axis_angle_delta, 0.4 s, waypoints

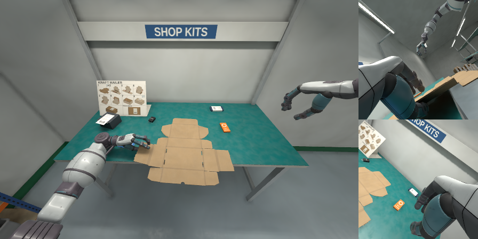R 598 -473 1171, 17 5 -98, 94 30 18, 33, tips 21 32 153, 30 84 155, 5 85 155. L 654 209 856, 3 -80 -59, 0 59 -81, 31, tips 26 -27 152, 34 -77 158, 6 -81 154. Base. Head 0 40. Camera 195 0 1464, 77 0 -64, 0 -100 0

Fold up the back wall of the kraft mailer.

right position: 0.0 0.0 0.0; gripper: 3.3; thumb: 0.0 -0.1 0.0; index: 0.0 0.0 0.0; middle: 0.0 0.0 0.0
left position: 0.0 0.0 0.0; gripper: 4.2; thumb: -0.4 -0.2 -0.1; index: 0.0 -1.0 0.0; middle: 0.0 -1.5 0.1
base: 0.0 0.0 0.0
